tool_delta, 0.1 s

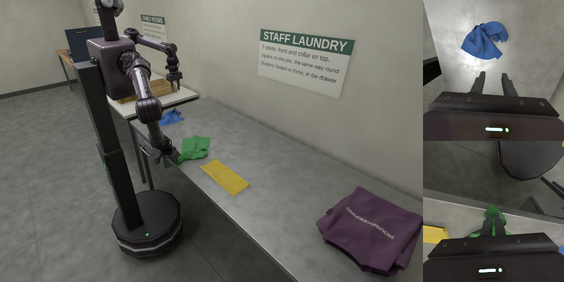R -247 869 1145, 20 91 36, -87 0 49, 6. L -291 628 1729, -1 100 0, 82 0 58, 37. Base. Camera 1693, -2 54 84, 100 4 0

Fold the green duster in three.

R496500484500500499507 L500500500
